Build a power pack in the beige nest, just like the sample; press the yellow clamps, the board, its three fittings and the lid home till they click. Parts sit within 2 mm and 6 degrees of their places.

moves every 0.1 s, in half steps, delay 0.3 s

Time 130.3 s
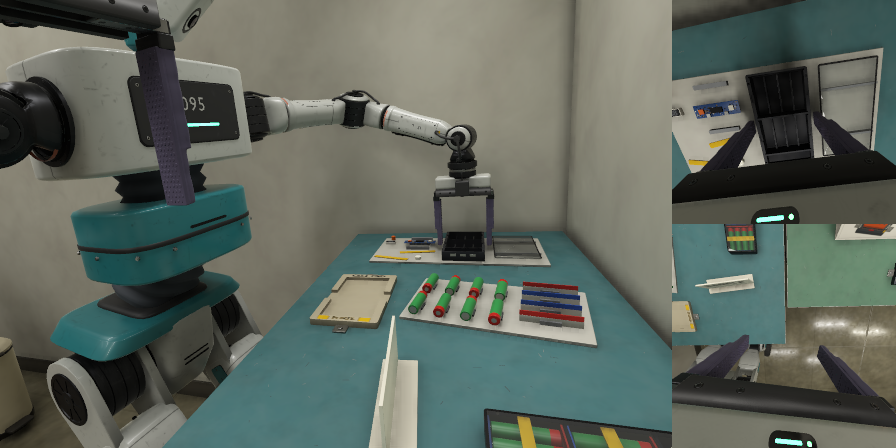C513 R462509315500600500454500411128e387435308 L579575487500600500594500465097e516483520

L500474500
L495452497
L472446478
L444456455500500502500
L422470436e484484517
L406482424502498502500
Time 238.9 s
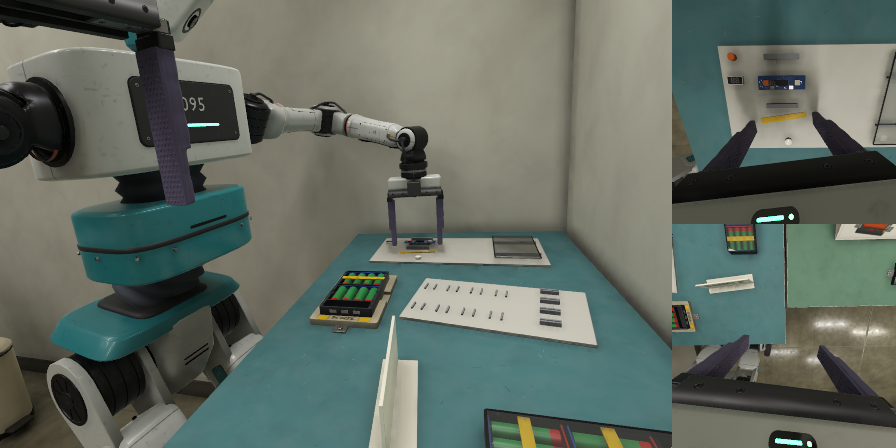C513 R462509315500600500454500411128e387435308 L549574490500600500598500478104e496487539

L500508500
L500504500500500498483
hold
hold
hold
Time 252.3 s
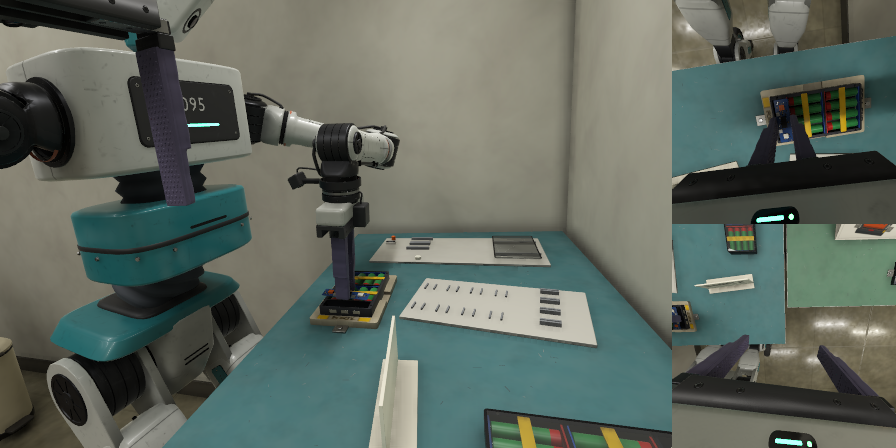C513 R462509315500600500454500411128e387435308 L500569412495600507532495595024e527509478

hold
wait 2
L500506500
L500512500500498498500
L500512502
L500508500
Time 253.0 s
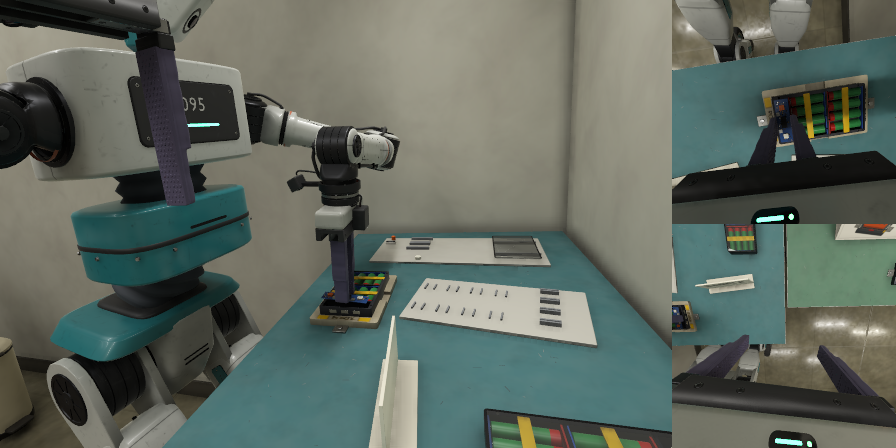C513 R462509315500600500454500411128e387435308 L500570411495600507532495595024e527509478

L502504498
L503500497
L503500497
L503500497498500500500
L500502498495500497500
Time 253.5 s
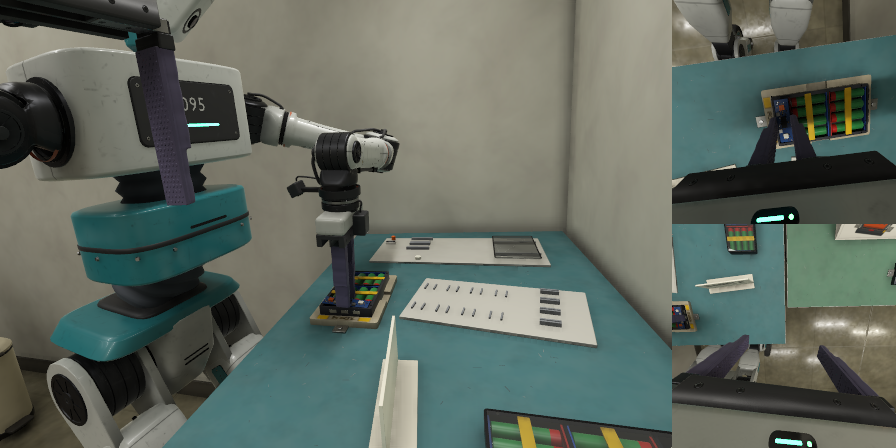C513 R462509315500600500454500411128e387435308 L500572411496600507531494595024e527510478

L500502498491500494500
L500502500493500494500
L500502500495500497500
L500502500497500497500
L500502500497500497500
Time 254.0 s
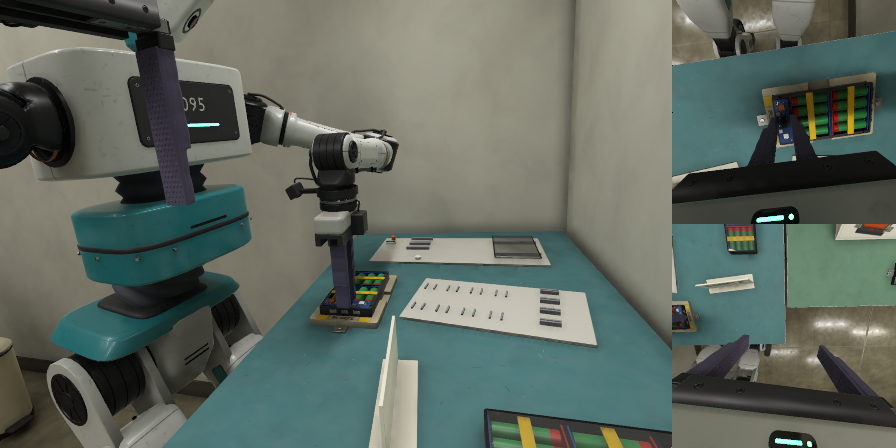C513 R462509315500600500454500411128e387435308 L501573411499600503531498595024e527511479

hold
L500500502498500500510
L500500502500500500505
L500500500
hold
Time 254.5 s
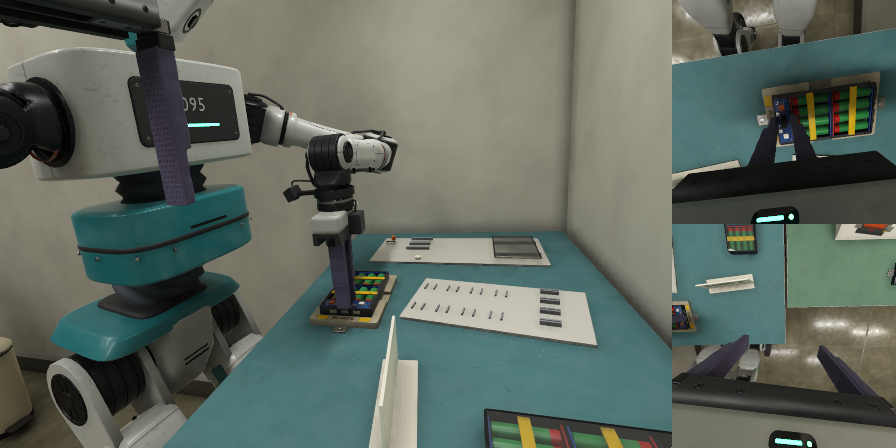C513 R462509315500600500454500411128e387435308 L501573411501600500531500595024e526511481

hold
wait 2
L500498500
L500496502500500502500
hold
hold
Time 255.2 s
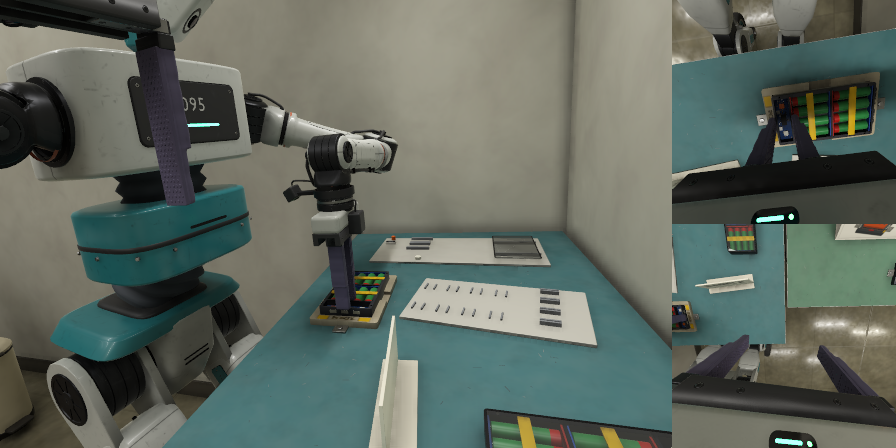C513 R462509315500600500454500411128e387435308 L501573411501600500531500595029e526511481

hold
L500500500500500500471
hold
hold
hold
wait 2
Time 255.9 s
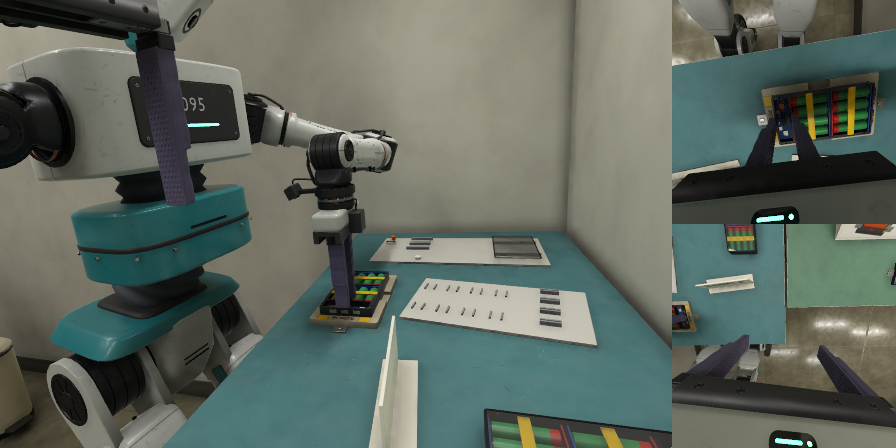C513 R462509315500600500454500411128e387435308 L500572411500600500531500595021e526511482

L500504500
L500510500e500496498
L500514500
L500512500
L500512500
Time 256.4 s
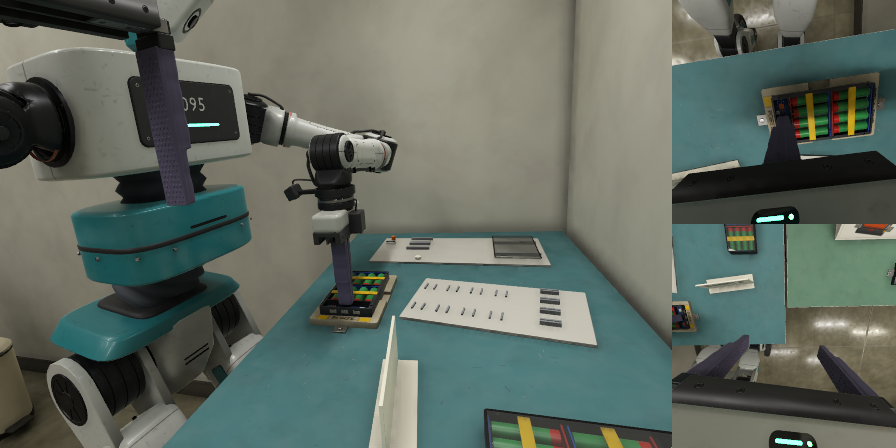C513 R462509315500600500454500411128e387435308 L500573411500600500531500595000e526511482

L500514500
L500518500
L500522500
L500524500
hold
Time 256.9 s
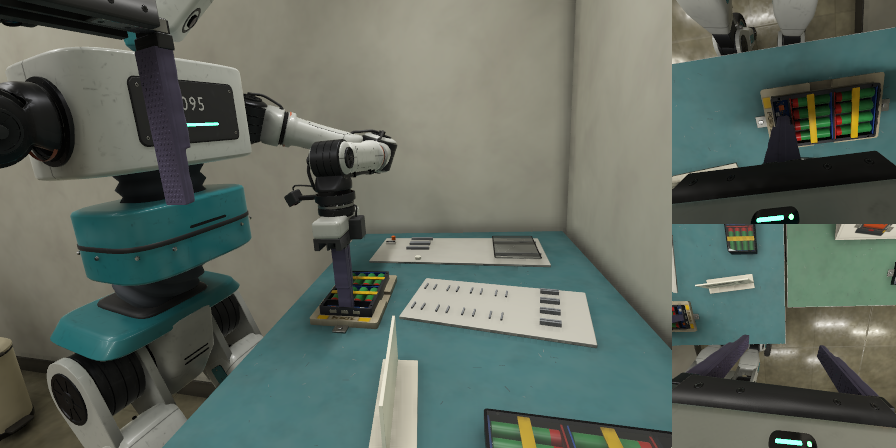C513 R461509315500600500454500411128e387435308 L500575411500600499531500595000e526511482

hold
L500494500
L503464505500502500500
L510448529500512500500
L518454561500524500500
L529470586500534500500
L535480602500542500539
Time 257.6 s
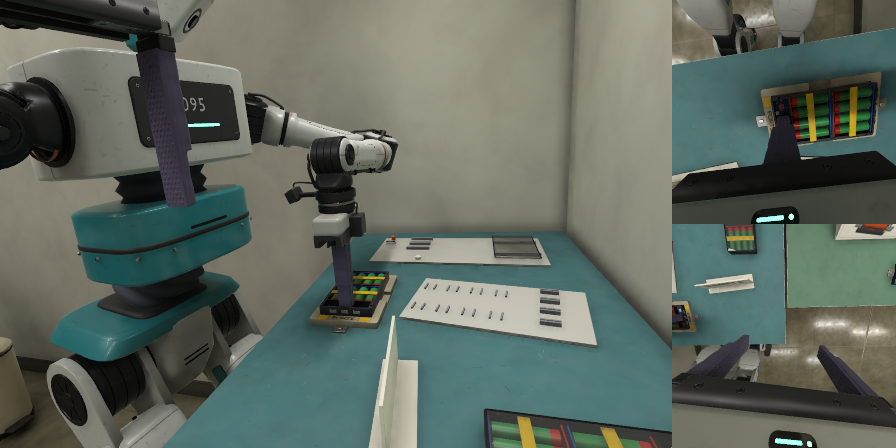C513 R462509314500600500454500411128e387435308 L501572411500600500531500595000e527510482

L536486608502544500500
L536492610502544500500
L538496610502546502500
L538496610500546502500
L538498610500544500500
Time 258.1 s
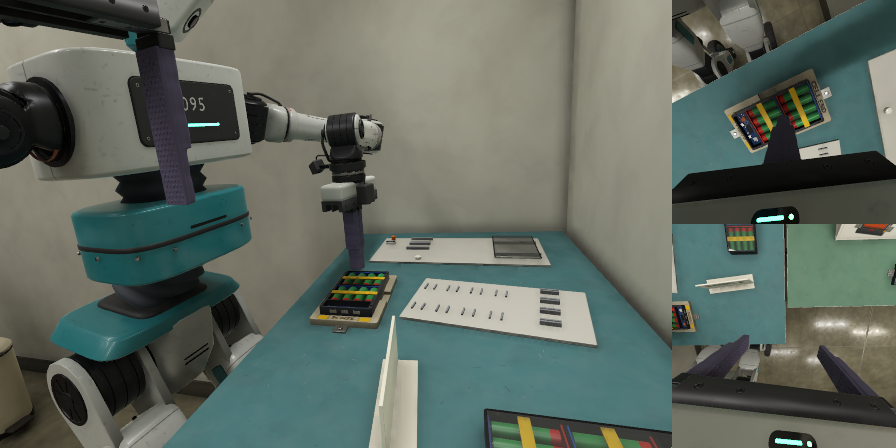C513 R462509315500600500454500411128e387435308 L509564435501600500560500580000e521500509

L538500610502546498500
L538502610502546498500
L540504611500546500500
L538506610500546500500
L538508610500546500500e430472530
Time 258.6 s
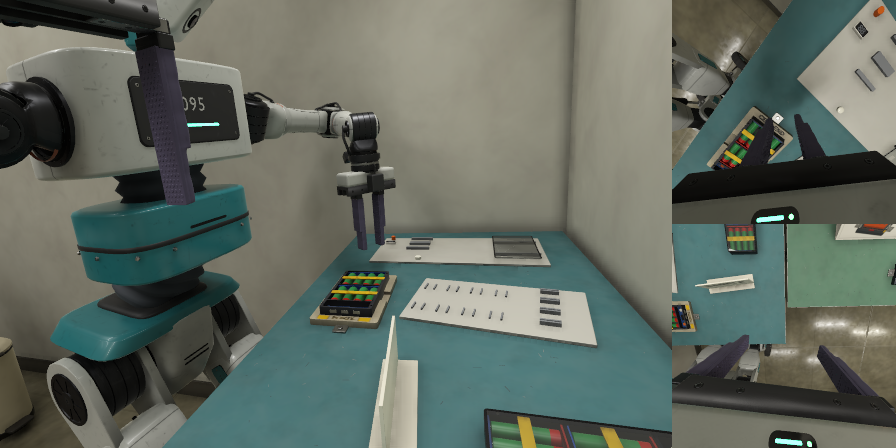C513 R462509315500600500454500411128e387435308 L519563465500600500588500548039e498487538

L538512610502546498500
L538516606500546498500
L531518595502546500500
L526520579502544498500
L519520553500536498500
